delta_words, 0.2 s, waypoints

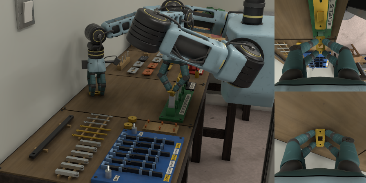R -144 558 1414, 0 100 0, 27 0 -96, 23, tips 18 -19 130, 19 20 130, -19 19 130, -19 -19 130. L 125 464 1223, -7 97 -24, 96 1 -27, 8, tips 19 12 129, 19 -12 129, -19 -11 130, -19 13 129. Base. Camera 573, 1 37 93, 100 -2 0

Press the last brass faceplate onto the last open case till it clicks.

R right 0 close 1t500500501i500502501m500502501r500498501 L down 1 near 2 tipaway 8 tipright 2 close 8t500494498i500511495m500512495r500488495 B500500500
